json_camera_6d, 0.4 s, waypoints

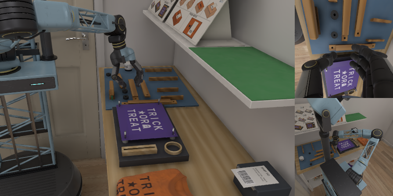R -83 -78 1249, 23 85 48, 96 -28 4, 41, tips 0 -33 176, 30 31 178, 0 31 178, -30 31 178. Base. Camera 621, 4 -89 -45
{"arm": {"position": [-0.083, -0.078, 1.249], "rotation": [-0.166, -0.449, 0.878, 0.959, -0.280, 0.038], "gripper": 0.041, "thumb": [0.000, -0.033, 0.176], "index": [0.030, 0.031, 0.178], "middle": [0.000, 0.031, 0.178], "ring": [-0.030, 0.031, 0.178]}, "base": [0.000, 0.000, 0.000]}

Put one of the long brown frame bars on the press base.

{"arm": {"position": [-0.066, -0.100, 1.329], "rotation": [-0.165, -0.451, 0.877, 0.986, -0.104, 0.131], "gripper": 0.041, "thumb": [0.000, -0.033, 0.176], "index": [0.030, 0.031, 0.178], "middle": [0.000, 0.031, 0.178], "ring": [-0.030, 0.031, 0.178]}, "base": [0.000, 0.000, 0.000]}
